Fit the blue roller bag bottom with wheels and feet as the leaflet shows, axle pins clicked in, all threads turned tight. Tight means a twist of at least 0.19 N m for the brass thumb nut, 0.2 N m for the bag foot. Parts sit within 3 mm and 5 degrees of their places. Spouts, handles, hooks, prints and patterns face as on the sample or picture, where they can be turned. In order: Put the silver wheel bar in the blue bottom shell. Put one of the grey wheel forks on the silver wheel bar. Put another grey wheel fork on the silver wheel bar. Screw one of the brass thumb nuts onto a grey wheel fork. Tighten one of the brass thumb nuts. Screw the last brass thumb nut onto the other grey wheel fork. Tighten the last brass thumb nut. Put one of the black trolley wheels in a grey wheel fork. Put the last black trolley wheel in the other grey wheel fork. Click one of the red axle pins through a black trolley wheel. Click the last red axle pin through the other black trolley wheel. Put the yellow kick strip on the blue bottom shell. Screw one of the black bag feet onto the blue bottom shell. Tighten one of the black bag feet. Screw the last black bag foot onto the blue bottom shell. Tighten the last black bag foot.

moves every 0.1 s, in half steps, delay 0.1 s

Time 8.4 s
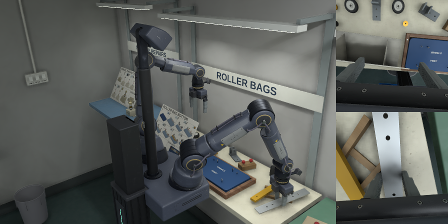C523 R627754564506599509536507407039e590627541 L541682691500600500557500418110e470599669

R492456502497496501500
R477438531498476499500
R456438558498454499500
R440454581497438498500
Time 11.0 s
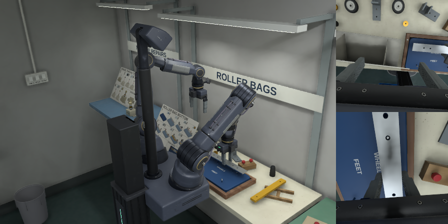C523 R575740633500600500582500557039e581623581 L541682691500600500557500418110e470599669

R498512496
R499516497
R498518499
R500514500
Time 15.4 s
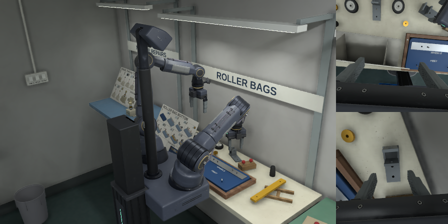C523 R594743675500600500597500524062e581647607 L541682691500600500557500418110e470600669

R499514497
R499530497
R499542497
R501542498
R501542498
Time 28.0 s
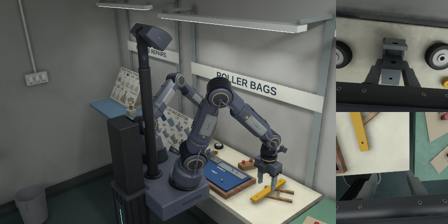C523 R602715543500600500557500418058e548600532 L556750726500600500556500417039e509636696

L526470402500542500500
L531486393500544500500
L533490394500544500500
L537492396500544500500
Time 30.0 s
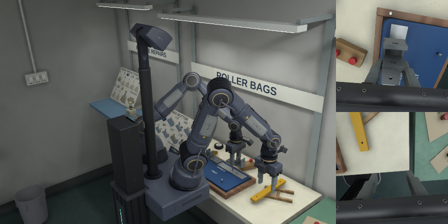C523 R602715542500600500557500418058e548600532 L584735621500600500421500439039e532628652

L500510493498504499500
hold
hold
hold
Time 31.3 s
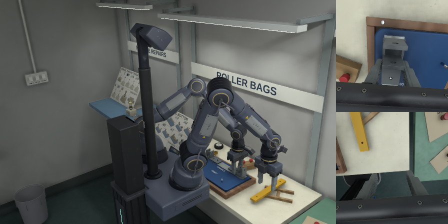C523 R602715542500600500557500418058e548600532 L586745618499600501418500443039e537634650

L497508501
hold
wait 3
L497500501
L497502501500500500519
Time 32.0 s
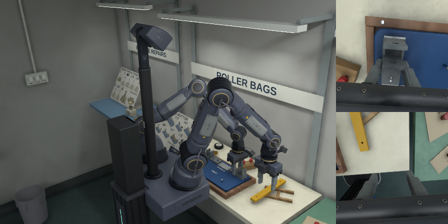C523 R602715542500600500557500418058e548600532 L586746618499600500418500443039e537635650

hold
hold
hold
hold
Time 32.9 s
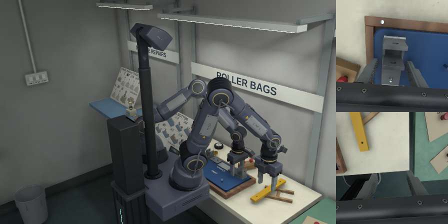C523 R602715542500600500557500418058e548600532 L586747618499600500418500443058e537635650

L492434521500480500500
R497498501 L484438546500462500500
L478460575500444500500
L474488594500432500500
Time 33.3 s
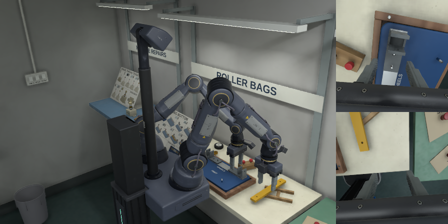C523 R602715542500600500557500418058e548600532 L585736622499600500426500433051e532628653

L472508602500428500500
L472516602500428500500
L471518604502428501500
L470516601502428501500
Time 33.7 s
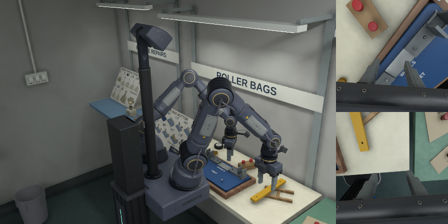C523 R602715543500600500557500418058e548600532 L580735639499600500461500408050e526623660

L470516601501428498500
L470516601501428498500
L471518604500428500500
L473518600500428500500
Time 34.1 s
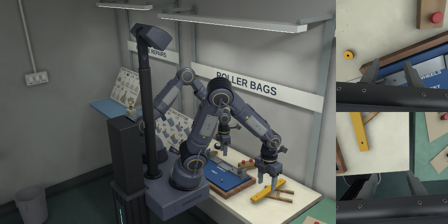C523 R602715542500600500557500418058e548600532 L575739660500600500511500401050e522622667

L473520600500428500500
L473524596503432499500
L477538573502446501500
L486546547500462500500
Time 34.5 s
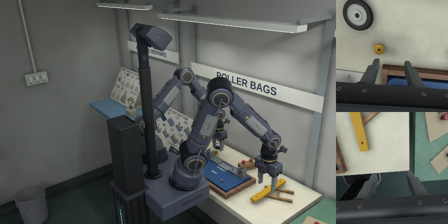C523 R602715543500600500557500418058e548600532 L569744683500600500564500423050e520625673

L494534522500480500500
hold
L498498499501500498500
hold
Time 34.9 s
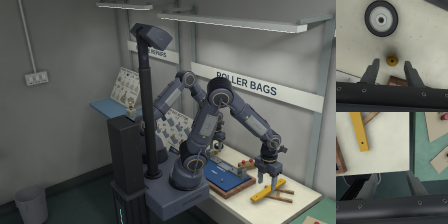C523 R602715543500600500557500418058e548600532 L567751690499600500577501436050e523629676

L498498499
L498502499
L500514500
L499528502
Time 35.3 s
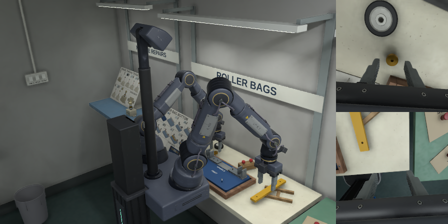C523 R602715543500600500557500418058e548600532 L567751689500600500576500435050e523629676

L499530502
L497522501
L498510499
hold
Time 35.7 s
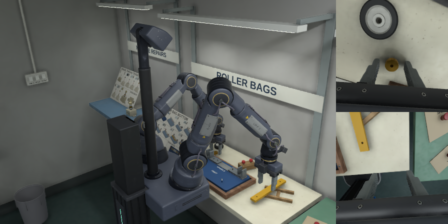C523 R602715543500600500557500418058e548600532 L567756690500600500576500435050e525633677

hold
L497498501500500500466
hold
hold
hold
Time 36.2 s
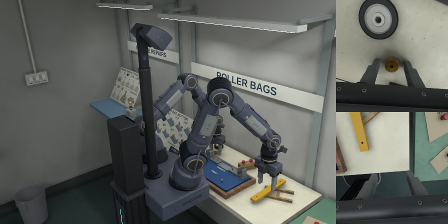C523 R602715543500600500557500418058e548600532 L567757690500600500576500435049e525633677

hold
hold
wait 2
L498478499
L500456496500496500500
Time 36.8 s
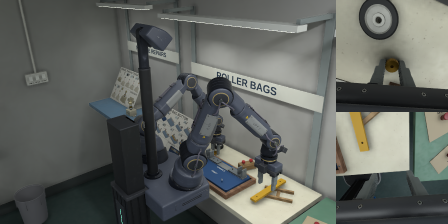C523 R602715543500600500557500418058e548600532 L567757690500600500576500435026e525633677

L504442477501474498500
L507446453500450500500
L511456434500434500500
L514466427500432500500
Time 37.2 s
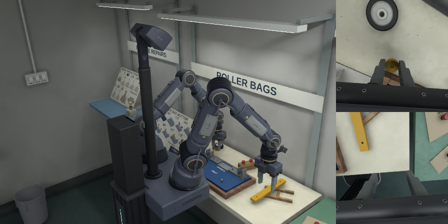C523 R602715543500600500557500418058e548600532 L568747685500600500586500450026e523626671

L516472423500430500500
L516476423500430500500
L513478424500432500500
L512478421500430500500
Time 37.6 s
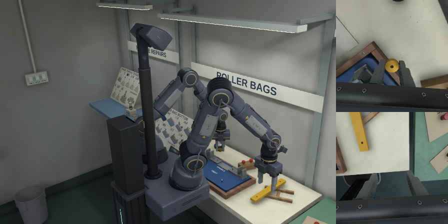C523 R602715542500600500557500418058e548600532 L572741670500600500600500496026e525621655

L514476422500430500500
L515476420500430500500
L516476423500430500500
L515478425500432500500
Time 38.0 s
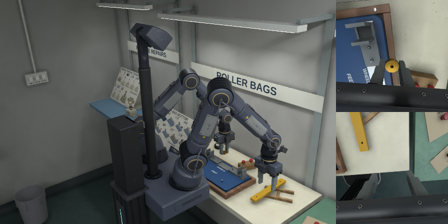C523 R602715542500600500557500418058e548600532 L575737653500600500590500544026e526619638

L514478422500430500500e493500430
L514480422500432500500e490504431
L514482422501430498500
L513486424501432498500
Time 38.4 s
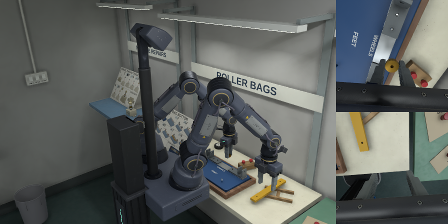C523 R602715542500600500557500418058e548600532 L578732637499600500558500581026e525619623

L510506441498446499500
L507526457498460499500
L501526482500478500500
L500508493500492500500
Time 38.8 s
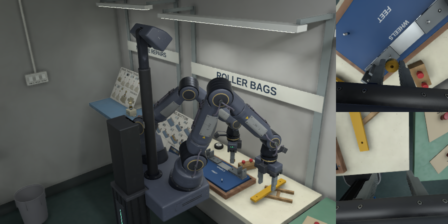C523 R602715542500600500557500418058e548600532 L581734625500600500523500597026e524623611

hold
hold
hold
hold
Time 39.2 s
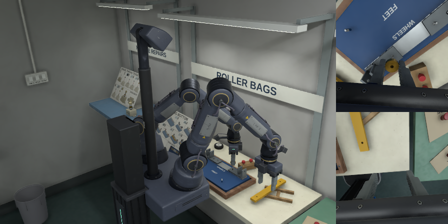C523 R602715542500600500557500418058e548600532 L581735624500600500519500598026e525624610

hold
L496498502
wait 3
L499514502
L498528503
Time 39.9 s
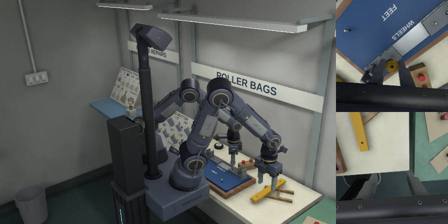C523 R602715542500600500557500418058e548600532 L581735624500600500519500598026e525623610

L498532503
L497526501
L498518499
L498512499
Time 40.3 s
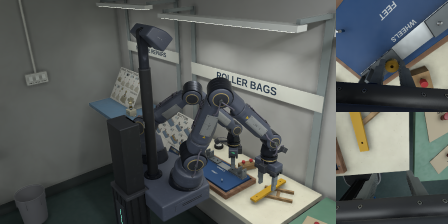C523 R602715542500600500557500418058e548600532 L581741624500600500519500598026e527627610

L497510501
L497512501
hold
L497502501
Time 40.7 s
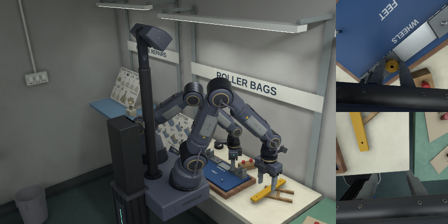C523 R602715542500600500557500418058e548600532 L581743624500600500519500598026e529628610

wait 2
L497502501500548500500
L497502501500598500500
L497502501500626500500
L497502501500626500500
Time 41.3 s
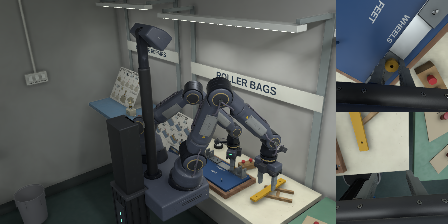C523 R602715542500600500557500418058e548600532 L581743624500600500549500587026e529627614

L497502501500626500500
L497502501498626499500
L497502501497628501500
L496502500499628502500
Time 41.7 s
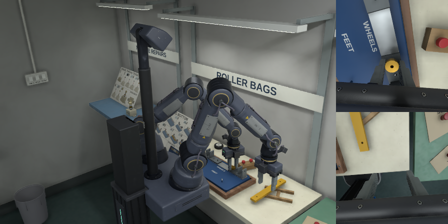C523 R602715542500600500557500418058e548600532 L581743624500600501596500529026e530625624

L496502500500626500500
L496502500500630500500
L496500500500626500500
L496500500499628502500
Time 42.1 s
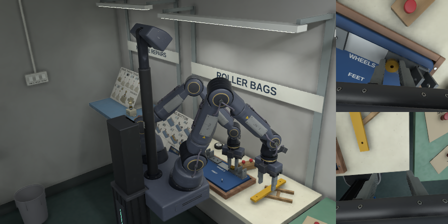C523 R602715542500600500557500418058e548600532 L581744624500600500576500436026e531625634

L496500500499630502500
L496500500500626500500
L496500500500628500500
L496500500500626500500
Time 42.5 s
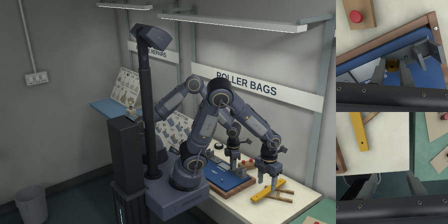C523 R602715542500600500557500418058e548600532 L581744624500600500498500400026e532627645

L497500501500626500500
L497500501499624502500
L497500501499626502500
L496500502500624500500
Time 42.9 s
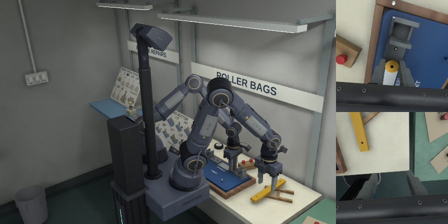C523 R602715542500600500557500418058e548600532 L581744624500600500421500439026e533630654

L496500502500626500500
L497500501499626502500
L497500501500624500500
L497500501500626500500e504534540
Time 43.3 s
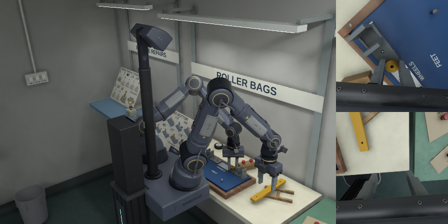C523 R602715542500600500557500418058e548600532 L581744624500600500403500522026e534635662

L497500501500626500500
L497500501500624500500
L497500501500628500500
L497500501500624500500
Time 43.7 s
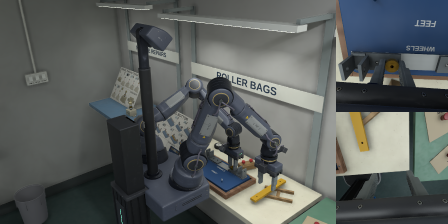C523 R602715542500600500557500418058e548600532 L581744624500600500456500590026e534641670

L497500501500626500500
L497500501500618500511
L497500501500578500500
hold
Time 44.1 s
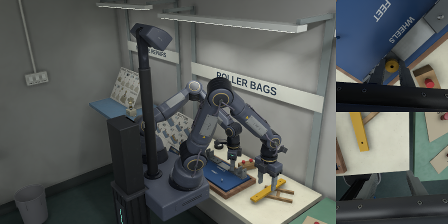C523 R602715542500600500557500418058e548600532 L581744624500600500539500592026e534646674

hold
hold
hold
L497496501500452500500
L497496501500404500500e500484488
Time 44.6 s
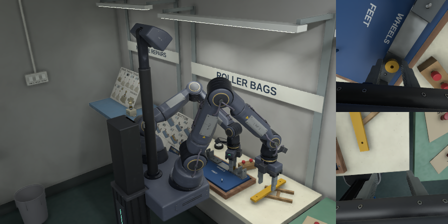C523 R602715542500600500557500418058e548600532 L581744624500600500552500586037e534647675

L498496499500380500500
L498498499500378500500
L497498501500380500500
L497498501500378500500
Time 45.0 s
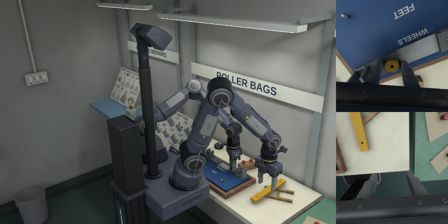C523 R602715542500600500557500418058e548600532 L581744624500600500480500598037e534643671

L497498501500378500500
L498498499500378500500
L497498501502380501500
L497498501502380501500e498480468
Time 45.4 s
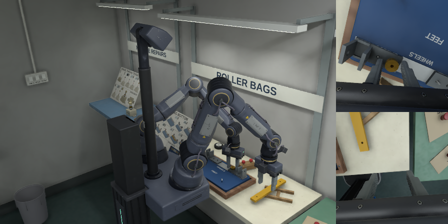C523 R602715542500600500557500418058e548600532 L581743624500600500413500549037e534637665

L497498501501378498500
L497498501501376498500
L497498501500378500500
L497498501500378500500
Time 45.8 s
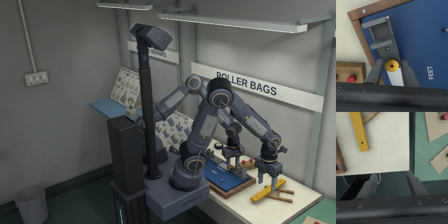C523 R602715542500600500557500418058e548600532 L581743624500600500406500466037e533632658

L497498501500380500500
L498498499500378500500
L497500501500376500500
L497500501500378500500
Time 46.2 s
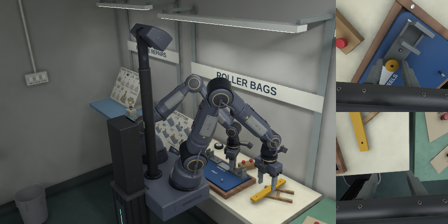C523 R602715542500600500557500418058e548600532 L581743624500600500464500407037e533628650

L497500501500378500500
L498498499500378500500
L497498501500378500500
L497498501500380500500
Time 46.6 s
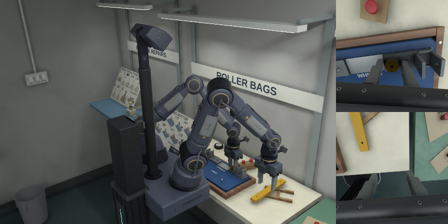C523 R602715542500600500557500418058e548600532 L581744624500600500547500412037e532626640

L497500501500378500500
L497498501500378500500
L497498501500380500500e496500456
L497498501500380500500
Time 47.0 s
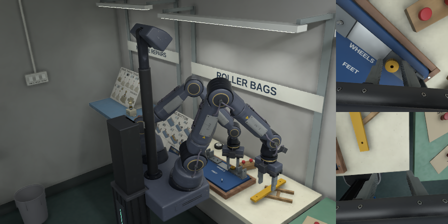C523 R602715542500600500557500418058e548600532 L581743624500600500598500479037e531625630

L497500501500380500500
L498500499502378501500
L497498501502378501500
L497498501500378500500
